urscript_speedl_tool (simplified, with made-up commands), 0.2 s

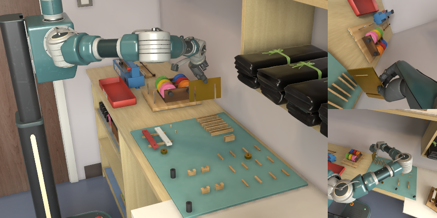R 139 635 1618, 47 87 14, -33 3 94, 0, tips 15 39 123, 22 53 125, 5 52 125, -10 43 56, -22 42 51. Base. Camera 833, -2 43 90, 100 4 0

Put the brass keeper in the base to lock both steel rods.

speedl(in_tool([0.006, 0.235, -0.019, 0.01, 0.00, 0.02]), a=5)
rq_move(255)
set_thumb([0.000, 0.000, 0.000])
set_index([0.000, 0.000, 0.000])
set_middle([0.000, 0.000, 0.000])
set_ring([0.000, 0.000, 0.000])
set_little([0.000, 0.000, 0.000])
set_base([0.000, 0.000, 0.00])
